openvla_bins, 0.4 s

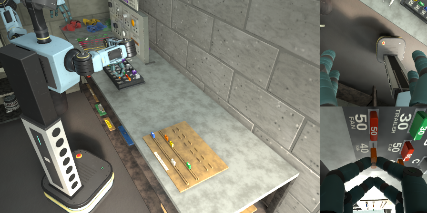R -276 -215 1697, 24 93 27, 86 -33 37, 1, tips 19 -9 130, 19 9 130, -19 5 130, -19 -4 130. L -641 -581 1618, -1 78 62, 86 32 -39, 112, tips 19 66 131, 19 -66 131, -19 -66 131, -19 66 131. Base. Camera 1828, 1 -78 -63

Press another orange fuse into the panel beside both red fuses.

128 135 133 128 128 128 0 128 128 128 128 128 128 128 128 128 128 128 128 128 128 128 128 128 128 255 128 128 128 128 128 128 128 128 128 128 128 128 128 128 128
